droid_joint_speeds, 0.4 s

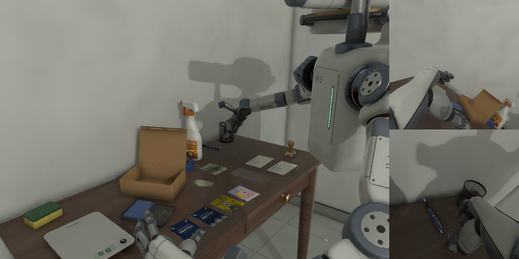R joints -46 58 36 84 32 -47 92, 275 -646 63, 35 -1 -94, 0 -100 1, 15, tips 17 26 107, 17 68 108, 6 44 74, -10 40 66, -21 39 59. L joints 26 41 -33 50 -16 71 132, 481 197 158, -3 -100 -5, -94 5 -34, 96, tips 15 12 123, 21 -106 124, 4 -106 125, -13 -107 122, -28 -104 102. Torso joints 580. Camera 436 723 524, -1 -96 -29, -100 2 -3

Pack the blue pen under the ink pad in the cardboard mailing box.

[0.05, 0.05, -0.04, -0.20, 0.15, 0.08, -0.10, 0.84, 0.000, 0.000, 0.000, 0.000, 0.000, 0.000, 0.000, 0.000, 0.000, 0.000, 0.000, 0.000, 0.000, 0.000, 0.000, 0.00, 0.00, 0.00, 0.00, 0.00, 0.00, 0.00, 0.00, 0.000, 0.000, 0.000, 0.000, 0.000, 0.000, 0.000, 0.000, 0.000, 0.000, 0.000, 0.000, 0.000, 0.000, 0.000, 0.001]
